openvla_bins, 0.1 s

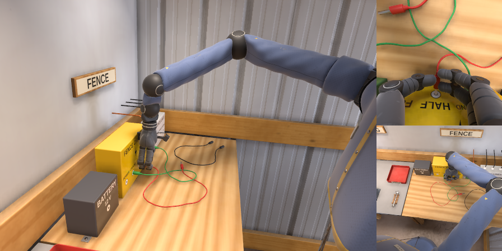R -177 177 1079, -10 94 32, -10 31 -94, 2, tips 0 -18 160, 15 6 162, -15 8 162. Base. Camera 595, 5 -94 -34

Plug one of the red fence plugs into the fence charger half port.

126 128 128 128 128 128 0 128 128 128 128 128 128 128 128 128 128 128 128
